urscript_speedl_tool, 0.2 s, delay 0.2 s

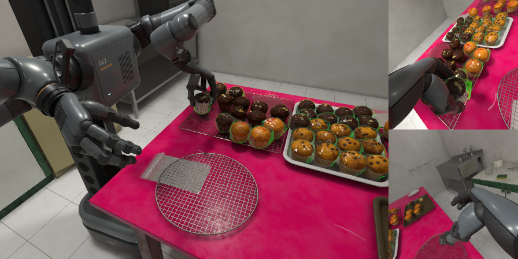R -124 250 334, 83 54 15, 19 -1 -98, 76, tips 17 3 125, 28 94 125, 6 95 125, -13 40 66. L 17 361 673, 2 97 -25, -87 -11 -48, 50, tips 16 -10 123, 26 -78 125, 6 -75 124, -13 -41 62. Camera 509, -2 58 82, 100 3 0

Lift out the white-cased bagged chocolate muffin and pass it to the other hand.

speedl(in_tool([0.015, -0.002, 0.097, 0.27, -0.09, -0.38]), a=5) # right
rq_move(32) # right
set_thumb([0.000, 0.000, 0.000]) # right
set_index([0.000, 0.000, 0.000]) # right
set_middle([0.000, 0.000, 0.000]) # right
set_ring([0.000, 0.000, 0.000]) # right
speedl(in_tool([0.174, 0.085, 0.022, -0.16, -0.01, 0.16]), a=5) # left
rq_move(161) # left
set_thumb([0.000, 0.000, 0.000]) # left
set_index([0.000, 0.000, 0.000]) # left
set_middle([0.000, 0.000, 0.000]) # left
set_ring([0.000, 0.000, 0.000]) # left
